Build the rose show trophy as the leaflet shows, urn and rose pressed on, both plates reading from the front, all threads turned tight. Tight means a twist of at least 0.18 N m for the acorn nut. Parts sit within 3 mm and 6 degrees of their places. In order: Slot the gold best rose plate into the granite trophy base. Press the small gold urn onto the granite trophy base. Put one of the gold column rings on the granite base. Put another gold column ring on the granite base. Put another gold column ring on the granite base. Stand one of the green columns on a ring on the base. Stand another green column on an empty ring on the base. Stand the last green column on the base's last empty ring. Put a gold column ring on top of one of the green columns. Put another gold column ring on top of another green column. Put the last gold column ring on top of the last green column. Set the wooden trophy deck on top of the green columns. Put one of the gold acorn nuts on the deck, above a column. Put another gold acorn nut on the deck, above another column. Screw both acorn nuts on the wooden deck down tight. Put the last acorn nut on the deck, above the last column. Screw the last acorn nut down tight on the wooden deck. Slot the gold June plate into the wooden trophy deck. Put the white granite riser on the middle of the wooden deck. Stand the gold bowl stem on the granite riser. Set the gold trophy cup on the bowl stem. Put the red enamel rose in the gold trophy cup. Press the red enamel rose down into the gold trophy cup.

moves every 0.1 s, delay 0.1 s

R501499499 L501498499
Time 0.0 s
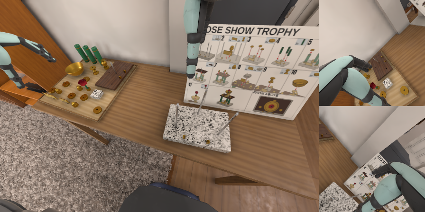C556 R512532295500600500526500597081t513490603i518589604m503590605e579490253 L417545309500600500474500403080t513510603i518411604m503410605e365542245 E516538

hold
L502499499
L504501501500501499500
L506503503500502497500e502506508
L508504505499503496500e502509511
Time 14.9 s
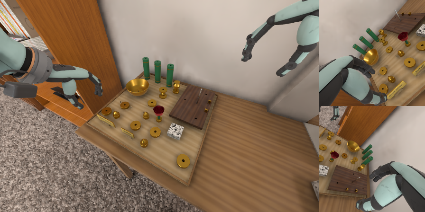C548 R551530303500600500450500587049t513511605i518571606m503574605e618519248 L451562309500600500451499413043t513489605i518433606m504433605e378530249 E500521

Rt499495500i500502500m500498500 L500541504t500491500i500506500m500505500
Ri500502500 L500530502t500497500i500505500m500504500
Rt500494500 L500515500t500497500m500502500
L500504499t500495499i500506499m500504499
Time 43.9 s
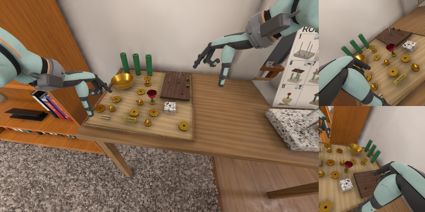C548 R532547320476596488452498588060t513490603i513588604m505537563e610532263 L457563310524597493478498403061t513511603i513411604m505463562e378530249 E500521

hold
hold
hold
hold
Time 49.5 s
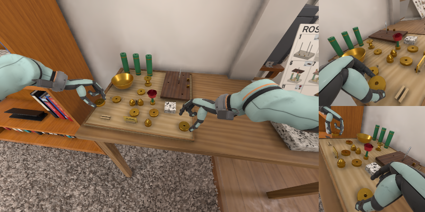C548 R522583307453587482465500594038t513505605i513574606m505537563e617549258 L444579328543587475449500414020t513485604i513441605m506463556e379547253 E500521

L529462502500503500500e516487519
L524468501500502500500
L518476500500502500500
L510487500
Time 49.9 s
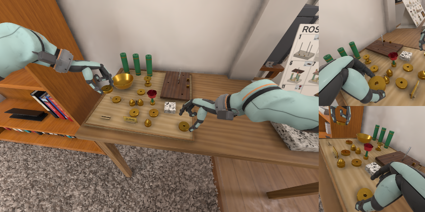C548 R522583307453587482465500594038t513505605i513574606m505537563e617549258 L455565329542587473446500416020t513485604i512441605m506463555e384541260 E500521

L503495500
hold
hold
R500505499t500502500i500498500
R500513500t500504500i500496500
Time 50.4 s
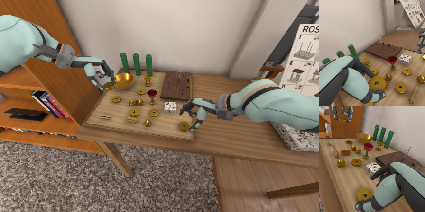C548 R522583307453587482465500594038t513505605i513574606m505537563e617549258 L457563330542587473445500416020t513485604i512441605m506463555e386540262 E500521

R500516500
R500514499t500504500i500496500
R500507499t500503500i500496500
Rt500503500i500496500
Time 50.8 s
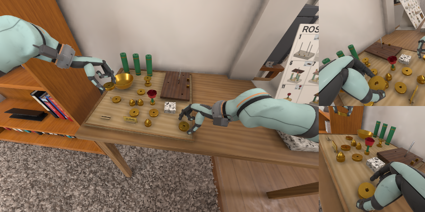C548 R522590307453587482465500594032t513509605i513570606m505537563e617553258 L457563330542587473445500416020t513485604i512441605m506463555e386540262 E500521

Rt500504500i500495500
R500500499i500495500
Rt499504500i500495500
Rt499504500i500494500
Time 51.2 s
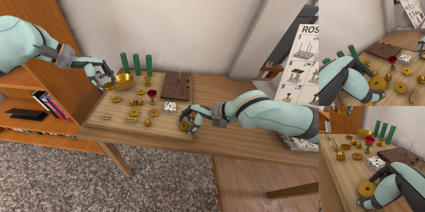C548 R522590307453587482465500594027t514512605i513565606m505537563e617553258 L457563330542587473445500416020t513485604i512441605m506463555e386540262 E500521

Rt499505500i500494500
Ri499494500
Rt499505500i499493500
Rt499501499i500496499
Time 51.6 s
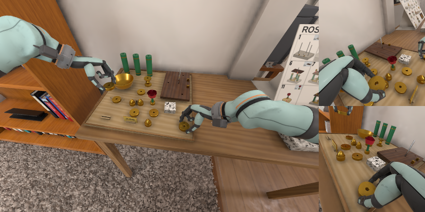C548 R522590307453587482465500594022t513514605i513561606m505537563e617553258 L457563330542587473445500416020t513485604i512441605m506463555e386540262 E500521

Rt500506499i501491498m500500499
R501498499t501511498i502487496m500500497
R501487499t501515497i502485496
R501473500t501513498i501489497m500500497
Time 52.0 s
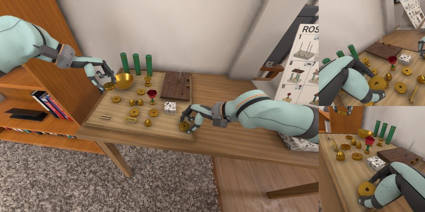C548 R522589307453587482465500594020t513515605i513558605m505537561e617553258 L457563330542587473445500416020t513485604i512441605m506463555e386540262 E500521

R504460504500499500500t500509499i500493499m500500497
R508452509500498500500t500507499i500494499
R510448511500497500500m500500497
R510448512500496500500
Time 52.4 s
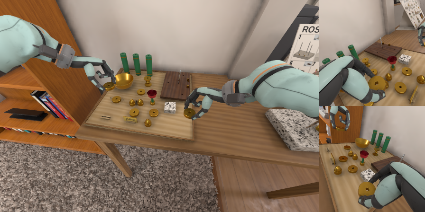C548 R525572310454587481463500593020t513515605i513559606m505537558e617545258 L457563330542587473445500416020t513485604i512441605m506463555e386540262 E500521

R509449512500496500500t501507499m500500498
R510449511500497500500
R510449511501497500500
R509450511501497500500
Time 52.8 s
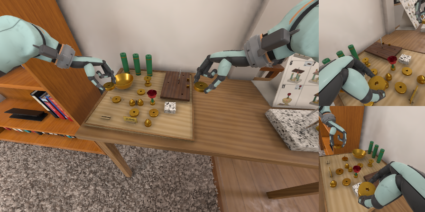C548 R529549316455587479458500591020t513515605i513559606m505537556e615537260 L457563330542587473445500416020t513485604i512441605m506463555e386540262 E500521

R508458509500498500500
R506469506500499500500
R503483503m500501499
R501494500
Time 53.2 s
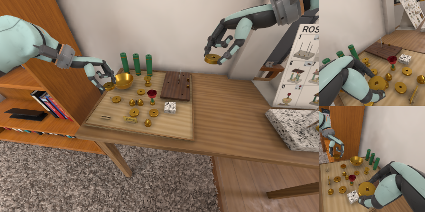C548 R532533320455587478455500589020t513515605i513559606m505537555e610530263 L457563330542587473445500416020t513485604i512441605m506463555e386540262 E500521

hold
hold
hold
B504495492
B510486479
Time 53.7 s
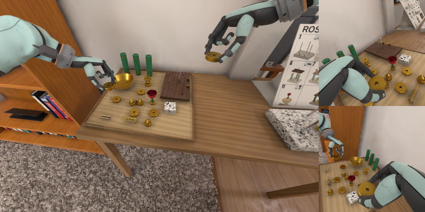C548 R532533320455587478455500590021t513515605i513559606m505538555e610530263 L457563330542587473445500416020t513485604i512441605m506463555e386540261 E500521

B517476466
B523466453
B528459443
B531454435
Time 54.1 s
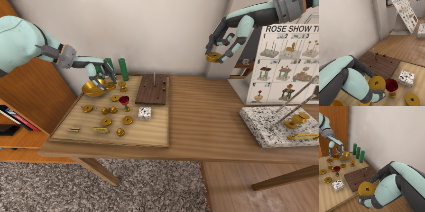C548 R533533320455587478456500590021t513515605i513559606m505538555e607530264 L458563330542586472445500416020t513485604i512441605m506463555e383540258 E500521

B532450430
B533449429
B532450431
R500498498500499500500 B530454436
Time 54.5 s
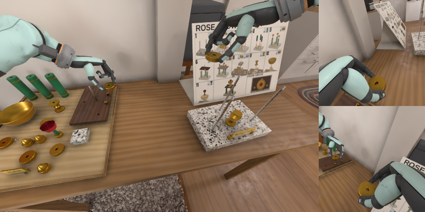C548 R532533319455587478456500590021t513515605i513559606m505538555e605530263 L457563329542587472445500416020t513485604i512441605m506463555e381540256 E500521

B527460444
B522468454
B516477467
B509488482
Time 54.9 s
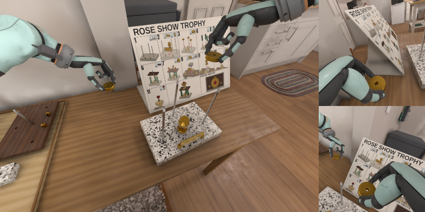C548 R532533319455586477455500589021t513515605i513559606m505538555e606529262 L456563329541587472445499416020t513485604i512441605m506463555e382540258 E500521

hold
hold
hold
hold
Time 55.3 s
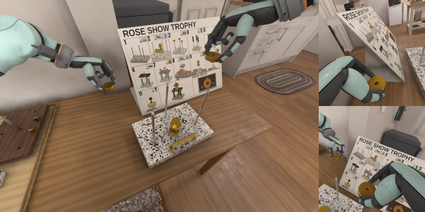C548 R532533319456587477455500589021t513515605i513559606m505538555e610530263 L457563329542587473445500416020t513485604i512441605m506463555e386540261 E500521

hold
hold
hold
L511492494
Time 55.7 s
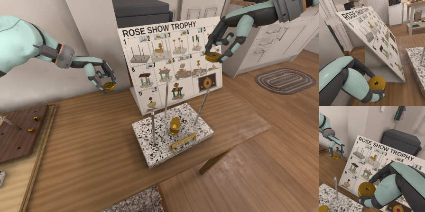C548 R532533320455587477455500589021t513515605i513559606m505538555e610530263 L457563330542587473445500416020t513485604i512441605m506463555e386540261 E500521

L524485490
R501499499 L534479487t500492499i501508498
L541475484t500491499i501509498
L544473483t501490499i502510498m500499499
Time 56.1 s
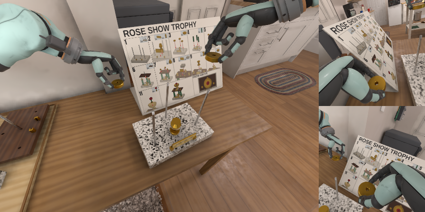C548 R532533320456587477455500589021t513515605i513559606m505538555e610530263 L468556325542587473445500416020t513485604i512442605m506463555e389538264 E500521

L544473483500500499500t501488498i502511497
L544473482t501487498i502513497m500500499
L544473483t501485497i502514496m500500499
L544475483
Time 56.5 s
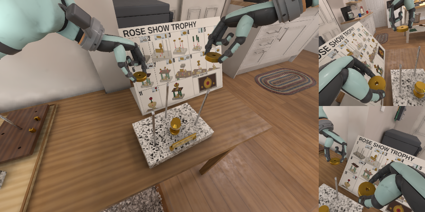C548 R532533320456587477455500589021t513515605i513559606m505538555e610530263 L488545318542586472445500416020t513485604i513442605m506462554e397531270 E500521

L542480483501500499500e527485512
L530497487e517494508
L515514493
L504512497t501488498i501512497
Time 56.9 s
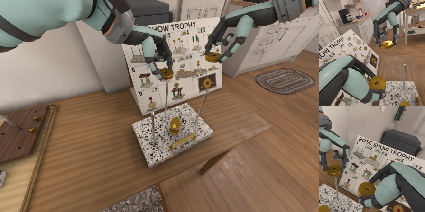C548 R532533320455587477455500589021t513515605i513559606m505538555e609530263 L504541313542587473445501416020t513485604i513442605m506462553e407524275 E500521

L500502498t501492499i500507499
Lt501493499i500506499
Lm500500501
L500499499t500494499
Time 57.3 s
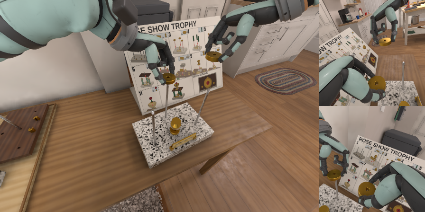C548 R532533319455587477455500589021t513515605i513559606m505538555e610530263 L505543312543586473445501416020t513485604i512441606m506462553e407526275 E500521

L499502501
L499503501
L500503500
L500503499
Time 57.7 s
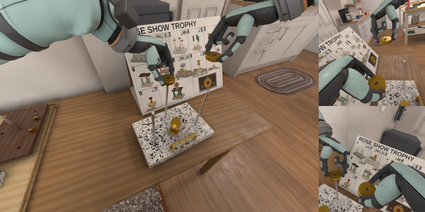C548 R532533319455587477455500589021t513515605i513559606m505538555e610530263 L505545313543586473445501416021t513485604i512441606m506462554e407526275 E500521

L500503498
L499503498
L499503499
L500502499
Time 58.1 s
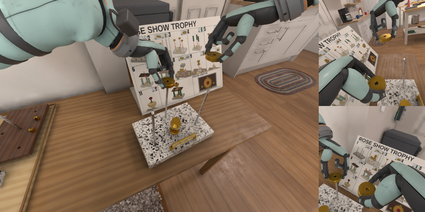C548 R532533319455587477455500589021t513515605i513559606m505538555e610530263 L505547313543586473445501416020t513485604i512441606m506462554e407528275 E500521

L500501499
hold
hold
hold
L499511498
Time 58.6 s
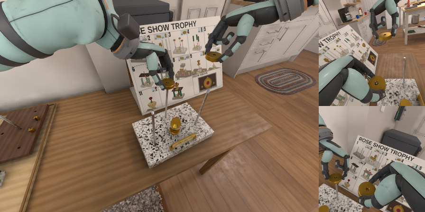C548 R532533319455587477455500589021t513515605i513559606m505538555e610530263 L505548313543586473445501416021t513485604i512441606m506462554e407528275 E500521

L499524498
L500531499
L500536499
L499537499501500500500
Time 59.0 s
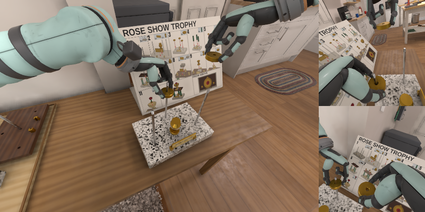C548 R532533319455587477455500589021t513515605i513559606m505538555e610530263 L505557313543586473445501416020t513485604i512441606m506462554e406533276 E500521

L499537498
L500536498
L500533499
L499526499t499494499m500501501
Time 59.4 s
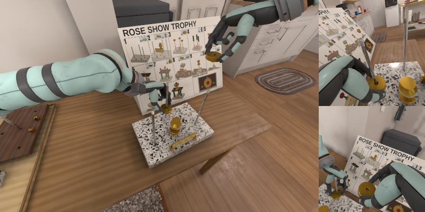C548 R532533319455587477455500589021t513515605i513559606m505538555e610530263 L505575312543587474445502416020t513485604i512441606m506462554e404542276 E500521

L499517499
L500507499
L500501498
hold
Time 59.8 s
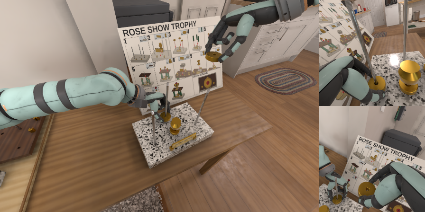C548 R532533319455587477455500589021t513515605i513559606m505538555e610530263 L505583313543587474445502416020t513485604i512441606m506463555e404547276 E500521

hold
R498503490 Lt500495500i501506499
R496508481 L500498499t500498500i500502500
R495513473 Lt500501500i500499500
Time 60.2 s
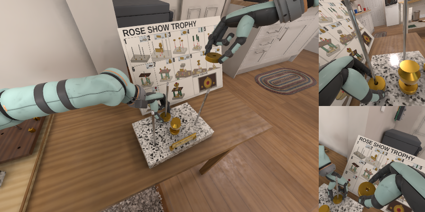C548 R532534318455587477455500589021t513515605i513559606m505538555e611530262 L505583312543587474445502416020t513485604i512441606m506463555e404547276 E500521

R494516469500500499500t500508499i501491498 L500496499t500501500i500499500
R495517475t500510499i501490498m500500499 L499485499t500502500i500498500
R497515486t500511498i501489497 L499472499t500502500i500498500
R499508494t501510499i501490498 L500460499t500506500i500493500m500500501
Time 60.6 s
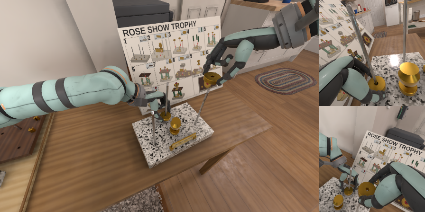C548 R530541307456587478455500589021t513515605i513559606m505538554e616531256 L505581313543587474445502416023t512487604i512439606m506463555e404546276 E500521

Rt501507499i501493499 L500451499t500506500i500491500m500500504e503472499
L499447499t500504500m500500505
Rm500500501 L499446498t500501500m500500505
L496449499m500500504
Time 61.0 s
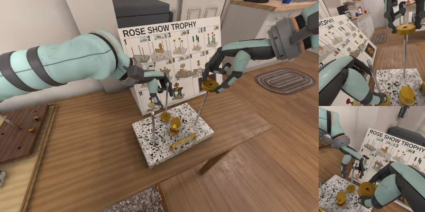C548 R530544306456587478455500589021t513515605i512559606m505538554e617532255 L505561313543587474445502416032t512492604i512431606m506463558e405534276 E500521

R500499499 L490457498
L475484497500499500500
L460510496500497500500
R498498499 L453522495500497500500
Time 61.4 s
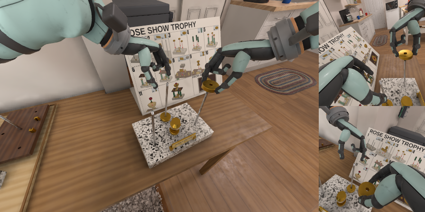C548 R530544306456587478455500589021t513515605i513559606m505538555e617532255 L499546312543587474446502416032t512492604i512430606m506463562e402527273 E500521

L453524495500498500500
L454524496499498501500
L455523496499498501500
L462519496499498501500
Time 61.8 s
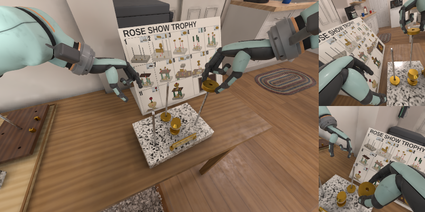C548 R530544305456587478455500589021t513515605i513559606m505538555e617532255 L479556311544587476450502414032t512492604i512430606m506463562e387533261 E500521

L472514497
L485507498500499500500
hold
hold
